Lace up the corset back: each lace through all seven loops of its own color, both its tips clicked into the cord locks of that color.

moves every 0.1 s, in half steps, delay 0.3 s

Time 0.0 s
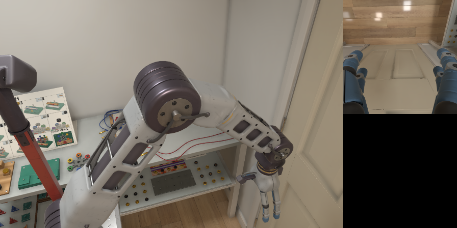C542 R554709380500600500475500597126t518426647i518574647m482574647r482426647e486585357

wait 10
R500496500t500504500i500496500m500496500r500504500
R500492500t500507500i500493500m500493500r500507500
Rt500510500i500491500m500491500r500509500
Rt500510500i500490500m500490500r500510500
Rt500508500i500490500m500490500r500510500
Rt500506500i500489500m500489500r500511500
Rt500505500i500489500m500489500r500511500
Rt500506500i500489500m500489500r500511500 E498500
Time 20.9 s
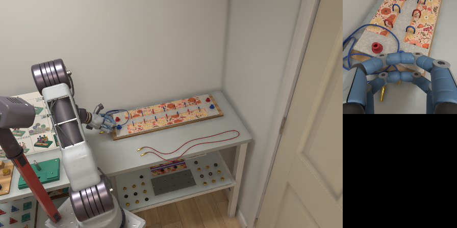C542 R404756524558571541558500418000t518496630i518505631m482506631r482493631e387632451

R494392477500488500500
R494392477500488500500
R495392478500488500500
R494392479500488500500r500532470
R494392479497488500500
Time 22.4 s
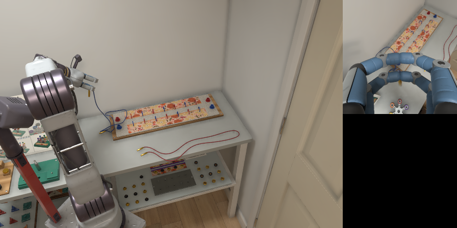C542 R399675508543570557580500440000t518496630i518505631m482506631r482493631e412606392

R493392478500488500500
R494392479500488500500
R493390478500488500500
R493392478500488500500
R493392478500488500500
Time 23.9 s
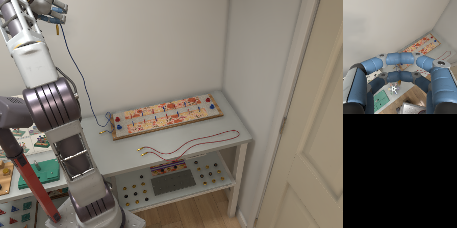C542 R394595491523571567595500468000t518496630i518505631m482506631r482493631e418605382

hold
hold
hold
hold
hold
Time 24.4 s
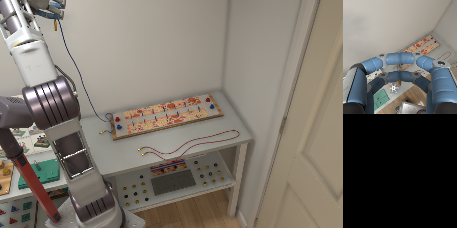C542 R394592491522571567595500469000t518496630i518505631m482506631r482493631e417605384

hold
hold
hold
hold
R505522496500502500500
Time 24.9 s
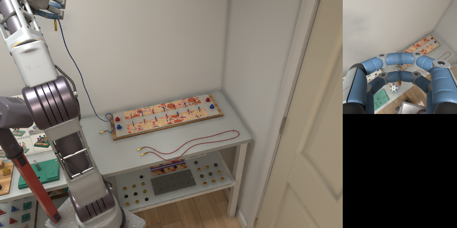C542 R394592491522570567595500469000t518496630i518505631m482506631r482493631e417605384

R510550490500506500500
R516580482500512500500
R519598479500514500500
R525606480500514500500
R529606482500514500500
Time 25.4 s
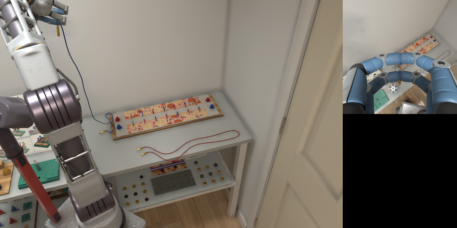C542 R395598490524570567594500466000t518496630i518505631m482506631r482493631e419606380

R540604489500516500500
R552598497500516500500
R563590508498516501500
R571582515498516501500
R577576523500514500500
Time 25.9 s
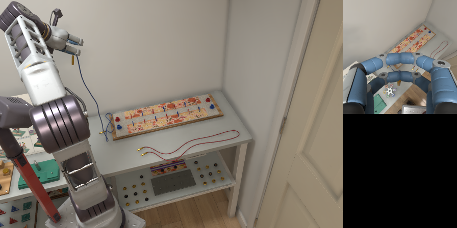C542 R403626486533570563589500454000t518496630i518505631m482506631r482493631e426608367

R580570526500514500500
R582568529500514500500
R582570529499514498500
R584570528499514498500
R582568529500516500500
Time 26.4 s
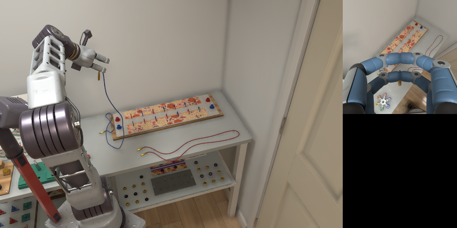C542 R423646491541571558582500442000t518496630i518505631m482506631r482493631e422608363

R582568529502516499500
R582568529502514499500
R584568528500514500500
R582568529500514500500
R582568529502514499500
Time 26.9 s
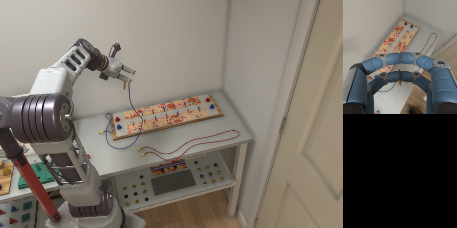C542 R445664498548571552573500432000t518496630i518505631m482506631r482493631e415607371

R582568529502514499500
R582568529500516500500
R582568529499516498500
R582568529500514497500
R582568529502514499500
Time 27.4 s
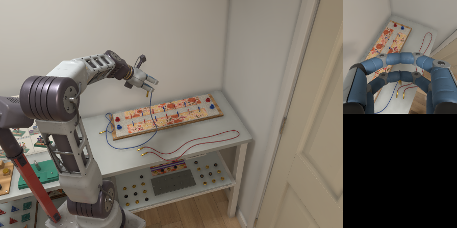C542 R465680505553571547565500424000t518496630i518505631m482506631r482493631e415605388

R582568526502514499500
R584570528502514499500
R582568529502514499500
R582570529500516500500
R582568529499514498500
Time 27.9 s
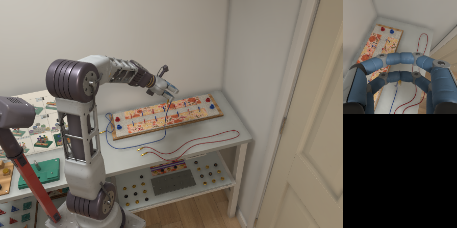C542 R487699512559571539555500416000t518496630i518505631m482506631r482493631e423608410

R582568529499514498500
R582568529502514499500
R582568529502514499500
R582570529502514499500
R582568529502514499500
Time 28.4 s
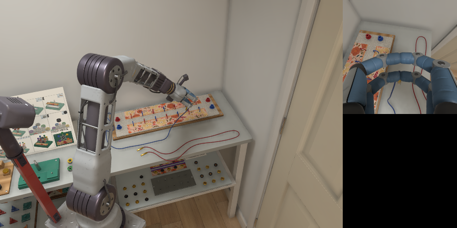C542 R510718520564571530542500409000t518496630i518505631m482506631r482493631e436617431

R580570536500514500500
R573566544500514500500
R554562564500512500500
R533552583502508499500
R507538599
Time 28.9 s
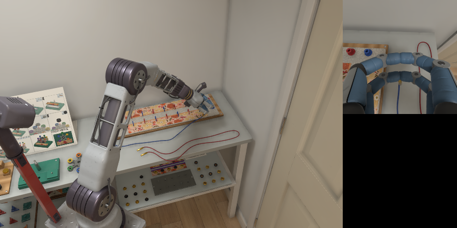C542 R532737528567571521530500405000t518496630i518505631m482506631r482493631e450633448

R487526602
R480520590500500500500
R483522572
R490518549
R494516531
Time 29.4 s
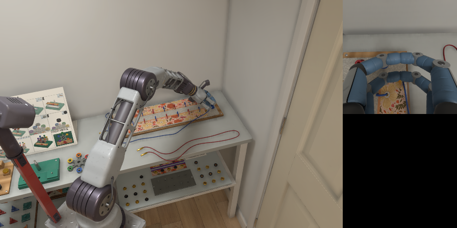C542 R536748551568571518525500403000t518496630i518505631m482506631r482493631e456653466

R498506514
R501502504
hold
hold
R500500500
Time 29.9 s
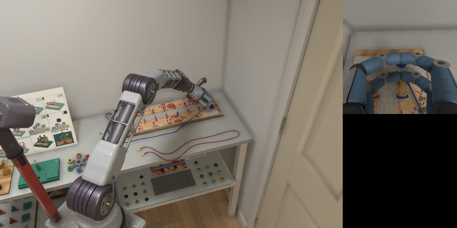C542 R534751560568571518525500403000t518496630i518505631m482506631r482493631e455664473

hold
hold
hold
hold
hold
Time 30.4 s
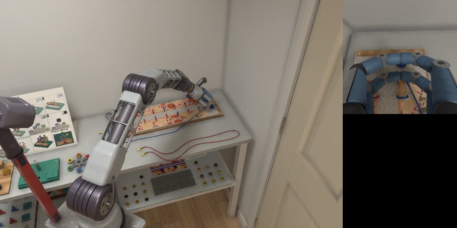C542 R535751560568571518525500403000t518496630i518505631m482506631r482493631e455664473

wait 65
R489494496
R478490492
R473494491
R474506493
R482514497
R492518499
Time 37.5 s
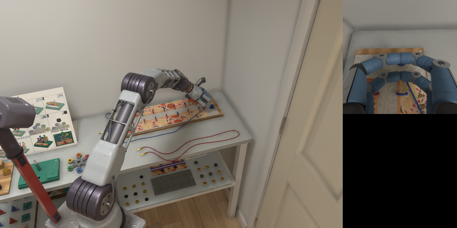C542 R533751560568571518525500403000t518496630i518505631m482506631r482493631e454662472

R507520502
R518518503
R524522504
R519522505
R507522502
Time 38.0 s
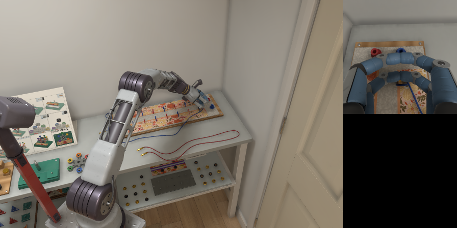C542 R529753559568571518525501403000t518496630i518505631m482506631r482493631e453662473

R496522498
R482516494
R475508492t500521482i500469471r500532471
R479506493t500514488i500476480m500476480r500524480
R491508495t500500496i500494493m500494493r500507493
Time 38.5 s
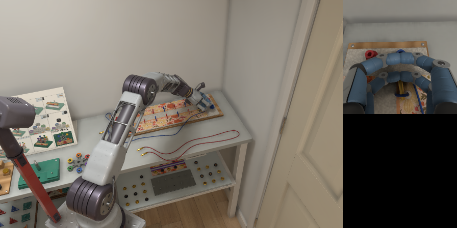C542 R532759559568571518525500403000t518496630i518505631m482506631r482493631e455666474

R498508497499500498500t500489501i500509499m500508499r500493499
R499504498t500489501i500511500m500511499r500490499
Rm500511501r500489501
R500498500m500506501r500494501
R502482499m500501500r500499500
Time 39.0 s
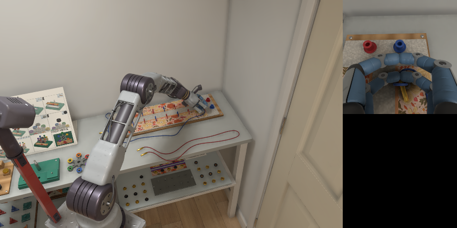C542 R528761558569571518525500403000t518492629i518506629m482507630r482493630e453665474

R500468500
R489466496m500499500
R477476493
R470494491
R471510492
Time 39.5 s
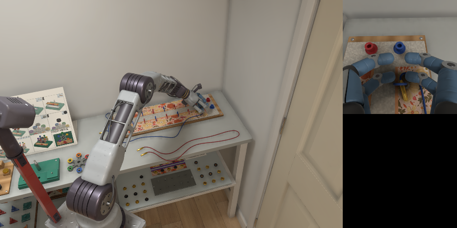C542 R528759558569570518525500403015t518484631i518515631m482517630r482484630e453663473

R481514495
hold
hold
R500500500
hold
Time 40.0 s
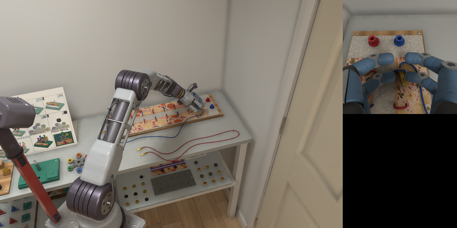C542 R522757556569570518525500403016t518484631i518516631m482516630r482484630e449659472

R501508494
R503516490t500502500i500498500m500498500r500501500
R504522492t500505500i500495500m500495500r500505500
R502522496t500505500
R500514500t500504500i500495500m500495500r500505500
Rt500504500i500495500m500495500r500505500
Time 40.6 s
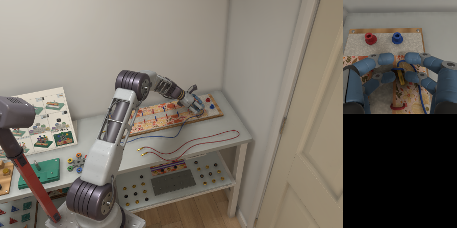C542 R522758555569570518525500403015t518484631i518515631m482516630r482484630e450659472

Ri500495500m500495500r500505500
R500502500t500504500i500495500m500500499r500499500
Rt500504500i500495500m500501500r500499500
Rt500501498i500497498m500496498r500504498
Rt500502497i500494496m500492497r500508497
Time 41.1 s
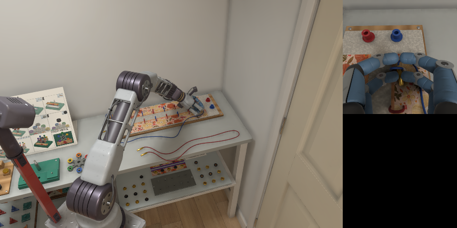C542 R522761554569570518525500403000t518492631i518507631m482509631r482490631e450661473

Rt500500498i500498497m500495498r500505498
Rt500501499
R500500500
R497492500i500498499
R493486498
R482486497
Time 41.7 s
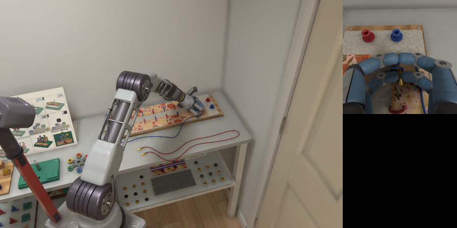C542 R522761554569571518525500403000t518492630i518505630m482509631r482490631e450661473

R472494497
R466500496
R470502498r500504498
R483506498t500499500i500501500m500499499r500502499
R494510499t500495500i500506500m500504499r500497499
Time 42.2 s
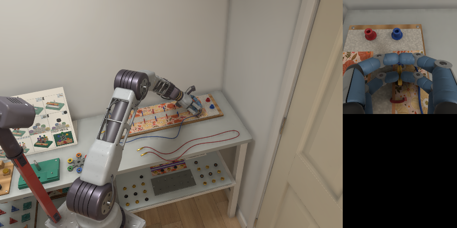C542 R520759554569570518525500403000t518492630i518505630m482509631r482490631e448658472

R500510500t500493501i500510501m500507500r500494500
Rt500494500i500509501
hold
R503500500t500498500
R508496501
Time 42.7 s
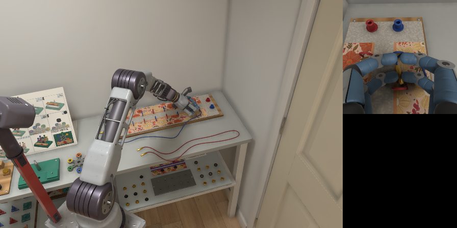C542 R515761554569570518525500403003t518489630i518508630m482510630r482489630e446658473

R517492505
R527492509
R534498511
R526500507
hold
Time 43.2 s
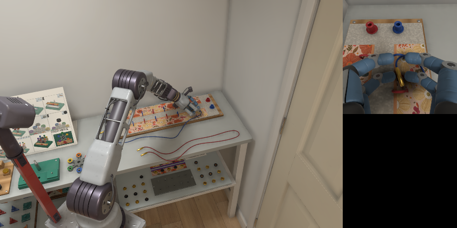C542 R516760554569570518525500403016t518484630i518516631m482515631r482484631e447658473

hold
hold
R498506507t500503500i500498500m500498500r500502500
R497512512t500506500i500495500m500495500r500505500
R497514510i500495500m500495500r500505500
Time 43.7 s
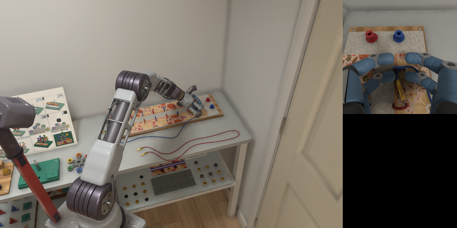C542 R522760556569570518525500403016t518484630i518516631m482516631r482484631e449660473

Rt500504500i500495500m500495500r500505500
R500504500t500503500i500495500m500495500r500505500
Rt500503500i500495500m500495500r500505500
Rt500504500i500495500m500495500r500505500
Rt500504500i500495500m500495500r500505500
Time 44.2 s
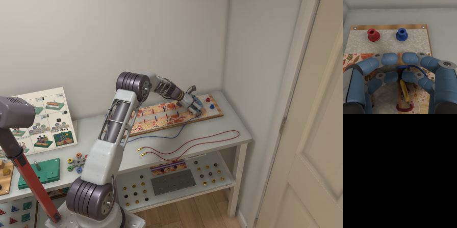C542 R521761557569570518525500403004t518490631i518510631m482510631r482489631e449663475

Rt500504500i500494500m500494500r500506500
Rt500505499i500494499m500494499r500501499
Rt500506499i500494498m500498499
Rt500504498i500496497m500497498r500503498
Rt500507494i500488491m500489493r500512493
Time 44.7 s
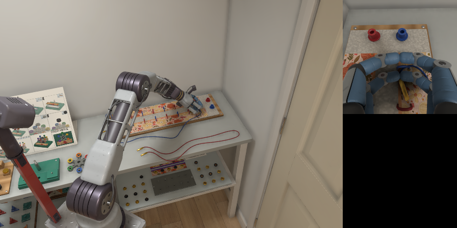C542 R521761557569571518525500403000t518494632i518506633m482507632r482492632e449662474

Rt500514488i500477482m500479485r500522485
Rt500520482i500468471m500470473r500531474
R500502500t500521481i500467468m500468470r500533470
R499490498r500533471
R496478501i500468469
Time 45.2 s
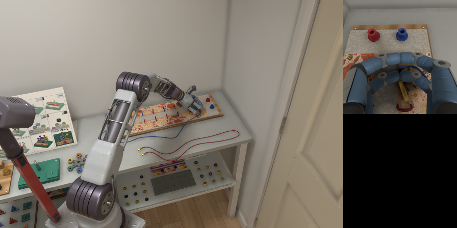C542 R521761557569571518525500403000t518496631i518506632m482506631r482492631e449662474

R489470522
R485478545r500532470
R481490569
R481502582
R479504586
